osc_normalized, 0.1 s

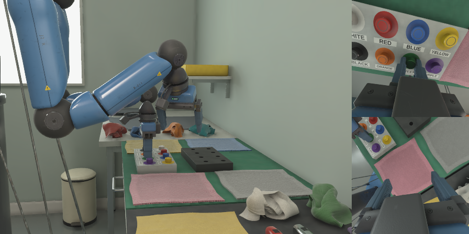R 444 -99 1003, 20 42 -88, 90 -43 0, 94. L 378 186 847, 0 0 -100, 0 -100 0, 23. Base. Camera 246 -1070 1181, 18 97 -15, 98 -18 1

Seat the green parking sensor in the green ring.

[0.000, 0.000, 0.000, 0.000, 0.000, 0.000, -1.00, 0.000, 0.000, 0.000, 0.000, 0.000, 0.000, 0.07, 0.000, 0.000, 0.000]
